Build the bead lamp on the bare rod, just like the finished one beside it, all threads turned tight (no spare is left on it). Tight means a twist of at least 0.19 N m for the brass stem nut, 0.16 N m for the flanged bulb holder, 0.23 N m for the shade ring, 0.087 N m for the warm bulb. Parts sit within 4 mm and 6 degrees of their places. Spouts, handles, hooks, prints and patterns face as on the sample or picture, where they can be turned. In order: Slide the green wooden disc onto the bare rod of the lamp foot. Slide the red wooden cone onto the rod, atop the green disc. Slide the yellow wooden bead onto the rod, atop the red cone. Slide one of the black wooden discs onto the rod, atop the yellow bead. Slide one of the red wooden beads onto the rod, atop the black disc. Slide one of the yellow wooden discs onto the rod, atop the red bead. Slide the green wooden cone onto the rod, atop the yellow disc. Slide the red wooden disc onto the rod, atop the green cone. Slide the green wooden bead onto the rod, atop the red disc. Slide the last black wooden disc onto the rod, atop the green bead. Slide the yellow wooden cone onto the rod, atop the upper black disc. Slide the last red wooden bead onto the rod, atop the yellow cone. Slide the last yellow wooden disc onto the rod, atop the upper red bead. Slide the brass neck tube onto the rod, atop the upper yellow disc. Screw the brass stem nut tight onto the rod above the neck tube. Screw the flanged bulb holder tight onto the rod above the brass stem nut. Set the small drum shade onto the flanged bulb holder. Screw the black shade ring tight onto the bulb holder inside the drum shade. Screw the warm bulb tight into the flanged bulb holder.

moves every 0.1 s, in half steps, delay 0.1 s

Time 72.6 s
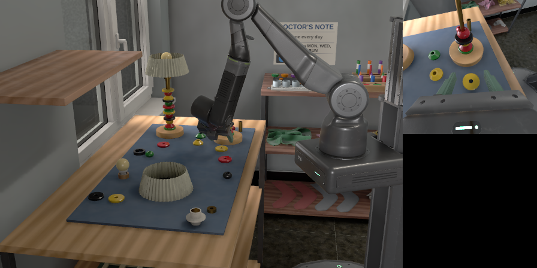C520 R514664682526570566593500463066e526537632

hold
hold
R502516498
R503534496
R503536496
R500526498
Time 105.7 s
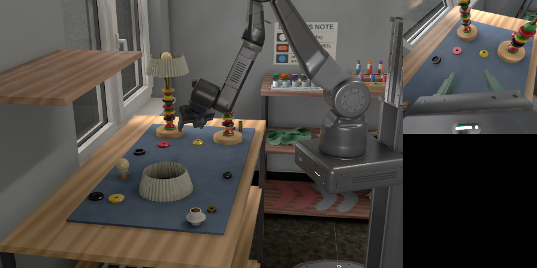C520 R481645654477571567595500533066e539524615

R421514426500490502500
R421516428500488502500
R421516428500488500500
R419516427500488500500
R419518425500486502500
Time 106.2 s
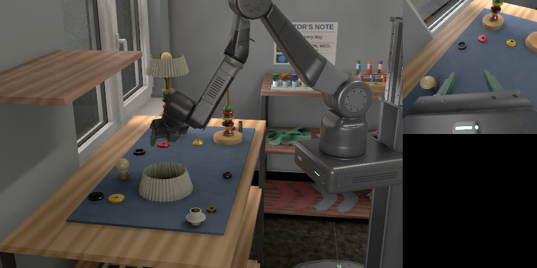C520 R459650634471571564591499542066e529535603

R421518428500486502500
R421518428500486500500
R421520428500484500500
R421522426500484502500
R423524426500484502500
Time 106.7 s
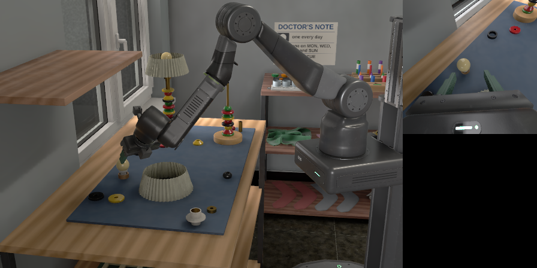C520 R434657611461571559583500555066e521550592

R424526424500484500500
R426526425500484500500
R433522430500484502500
R443520440500486502500
R461514457498490502500
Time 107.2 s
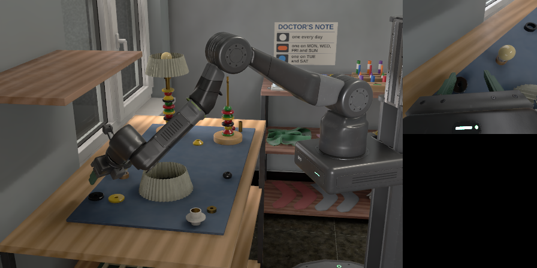C520 R415664592454571553575499566066e515568582

R478508474498494502500
R491500490
hold
R502498502500500500500
hold
hold
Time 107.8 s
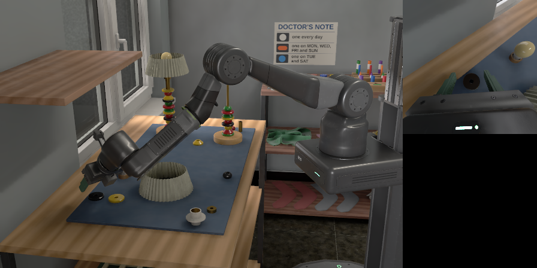C520 R413664590452571552574500567066e514572581

hold
hold
R502498502
hold
R502498502
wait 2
R504516501
R508532499
R506536499
R502526498
